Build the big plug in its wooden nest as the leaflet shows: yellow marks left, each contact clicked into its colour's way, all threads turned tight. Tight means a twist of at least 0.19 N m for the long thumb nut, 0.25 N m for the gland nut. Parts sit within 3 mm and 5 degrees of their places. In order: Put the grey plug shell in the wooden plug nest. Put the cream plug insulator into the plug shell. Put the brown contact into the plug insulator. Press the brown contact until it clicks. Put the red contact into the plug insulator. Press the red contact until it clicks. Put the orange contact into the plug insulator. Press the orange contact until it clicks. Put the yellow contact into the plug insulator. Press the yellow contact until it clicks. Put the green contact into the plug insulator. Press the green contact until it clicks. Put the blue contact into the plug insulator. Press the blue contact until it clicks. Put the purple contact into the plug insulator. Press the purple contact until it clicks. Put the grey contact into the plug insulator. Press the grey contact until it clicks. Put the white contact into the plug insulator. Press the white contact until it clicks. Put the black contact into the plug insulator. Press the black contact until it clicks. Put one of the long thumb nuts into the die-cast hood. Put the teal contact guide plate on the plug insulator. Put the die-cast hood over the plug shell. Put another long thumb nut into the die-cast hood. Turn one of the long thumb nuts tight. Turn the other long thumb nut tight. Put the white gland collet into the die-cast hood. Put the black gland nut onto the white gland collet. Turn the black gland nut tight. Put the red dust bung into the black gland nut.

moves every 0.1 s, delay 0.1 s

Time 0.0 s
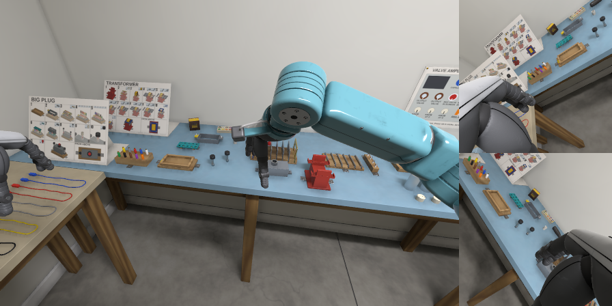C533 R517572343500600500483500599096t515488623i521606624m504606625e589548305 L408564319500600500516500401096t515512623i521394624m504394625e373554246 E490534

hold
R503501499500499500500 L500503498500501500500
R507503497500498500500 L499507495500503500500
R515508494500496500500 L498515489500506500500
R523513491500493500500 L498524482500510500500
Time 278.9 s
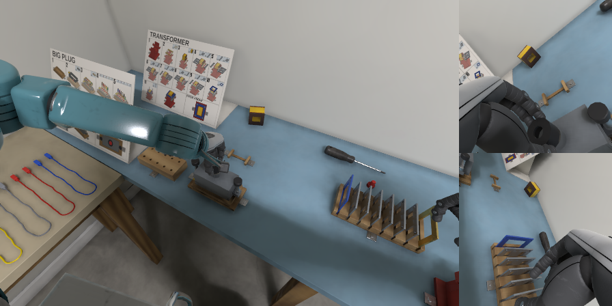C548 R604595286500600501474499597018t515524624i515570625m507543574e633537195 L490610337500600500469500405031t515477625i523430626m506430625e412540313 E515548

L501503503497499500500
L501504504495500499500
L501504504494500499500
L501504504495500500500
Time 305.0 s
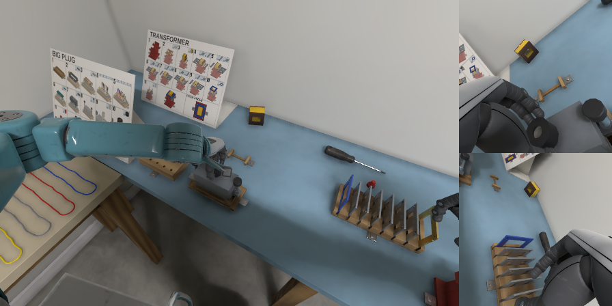C548 R604594286500600501474499597018t515524624i515570625m507543574e633537195 L491616338501600499488499401041t515481624i524425625m506425626e416562310 E515548

L500500500500491501500
hold
hold
L500501500500501500500t500496500i500503500m500505499
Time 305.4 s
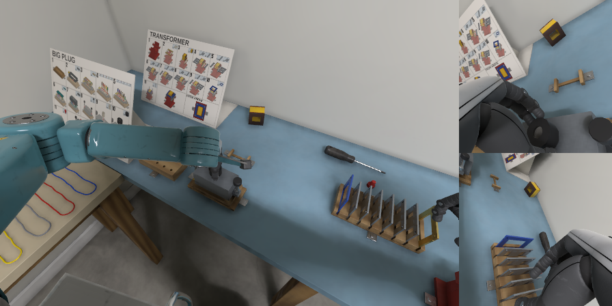C548 R604594286500600501474499597018t515524624i515570625m507543574e633537195 L491615338501600500503500400041t515481624i524425625m506425626e418562311 E515548

Lt500495500i500504500m500506499
L500500500500501500500t500495500i500504500m500506500
L500500500500502500500t500496500i500504500m501500500
Lt500501500i500504500m500499500
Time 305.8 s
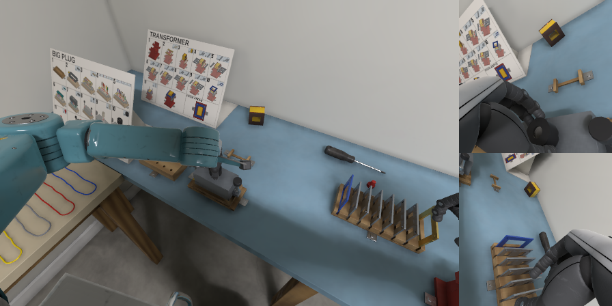C548 R604594286500600501474499597018t515524624i515570625m507543574e633537195 L491616338501600500501500400033t515477625i524429625m506429626e418562310 E515548

L500500500500504500500i500501501
L500500500500521500500t500494499i499502500m500505499
L500501500500539500500t501488498i499504499m500508498
L499500500500548500500
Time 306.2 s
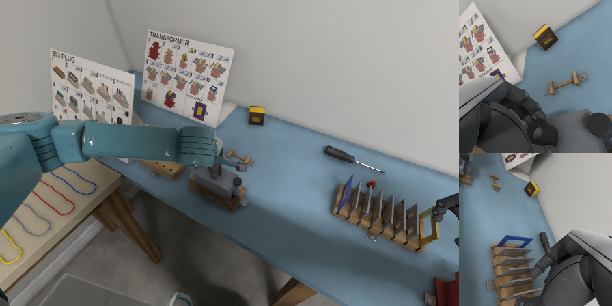C548 R604594286500600501474499597018t515524624i515570625m507543574e633537195 L491616338500600500472500404031t516477624i524431626m507430625e411560308 E515548

L499500500500550500500t500488497i499505498e472478491
L499500500499549500500t499487497m500507498
L499500499499547500500t499485496i499507498m500508497e492469502
L500500500500542499500t499484496e502464508
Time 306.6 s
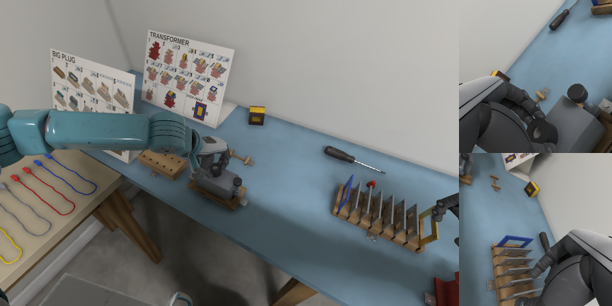C548 R604594286500600501474499597018t515524624i515570625m507543574e633537195 L491616338499600499421498439030t516475624i524430625m507430625e403549307 E515548

L499500501500536499500m499509497
L499499502500532500500
L500499502500533500500e511501506
L500500502500536500500
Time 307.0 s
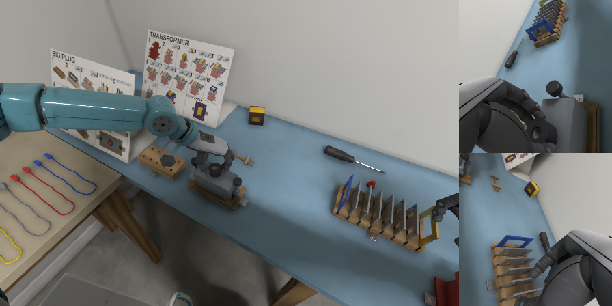C548 R604594286500600501474499597018t515524624i515570625m507543574e633537195 L491616338499600499401499487030t516475624i524431625m506430625e406544310 E515548

L500499502500538499500
L500499501500543500500
L501500501500548500500e538509514
L501500501499550500500t498485496
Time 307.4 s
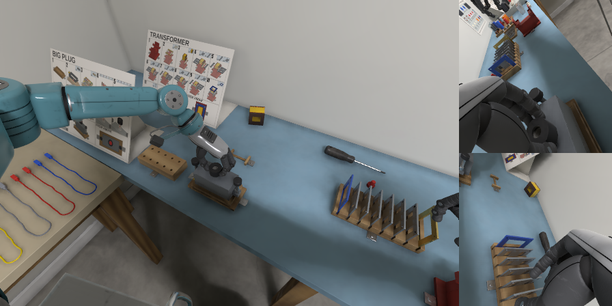C548 R604594286500600501474499597018t515524624i515570625m507543574e633537195 L491616338499600500411499545030t517475624i524430625m506430625e418549314 E515548

L501499500500551500500
L501500500500551500500
L502500500500551501500e552499506
L502500499500551501500
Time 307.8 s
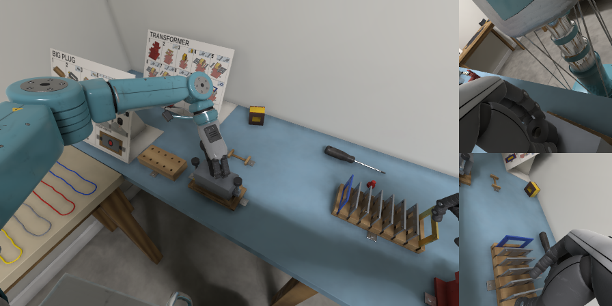C548 R604594286500600501474499597018t515524624i515570625m507543574e633537195 L491616339501600500464500593030t517475624i524430625m506430625e438550318 E515548

L502499500500547501500t497485496
L502499499500530501500
L501499499
hold
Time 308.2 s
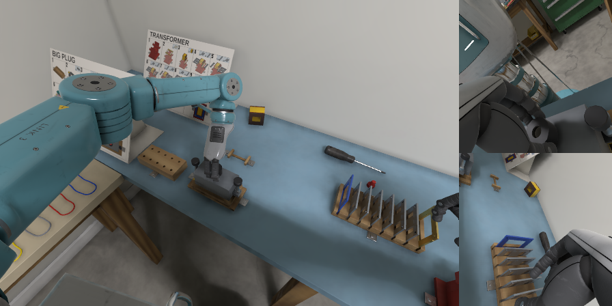C548 R604594286500600501474499597018t515524624i515570625m507543574e633537195 L491616339500600501517499599030t516475624i524430625m506430625e449550318 E515548

hold
Lt497489497i500505499m500507498
L501499499500496501500t499496499i500502499m500502499
L501499499500478500500t500501500i500499500m500499500e485499502
